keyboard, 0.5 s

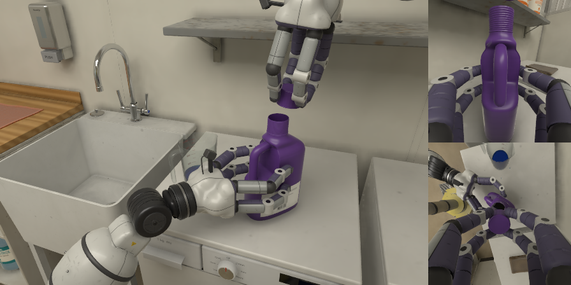R 175 249 674, -11 99 4, 53 3 85, 27, tips 30 -26 234, 29 26 234, -29 19 233, -29 -19 233. L 141 467 679, 88 0 47, 47 0 -88, 77, tips 29 52 234, 29 -50 234, -29 -53 234, -29 54 234. Camera 597, -1 49 87, 100 2 0

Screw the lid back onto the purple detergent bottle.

R> a7 f27 w3 e4 j4 x15 thumb 0 2 -1 index 0 -1 -1 middle 1 -2 -2 ring 0 2 -1 L> x15
